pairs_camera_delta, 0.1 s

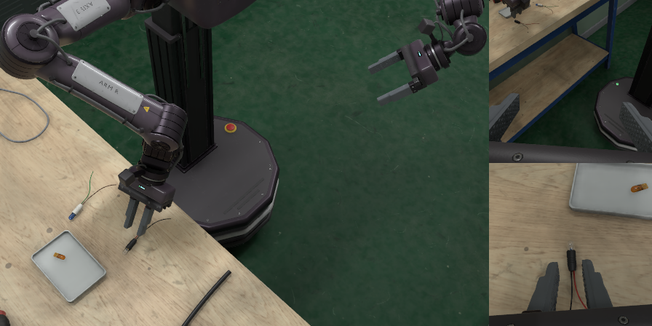R -240 139 1212, -33 87 36, -86 -44 27, 25. L 306 -180 1252, -83 40 38, 0 -69 72, 110. Camera 1142, 3 -56 -83

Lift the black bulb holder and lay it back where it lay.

R: position x=+11 y=-32 z=-19 grip=+40 | L: position x=+0 y=+0 z=+0
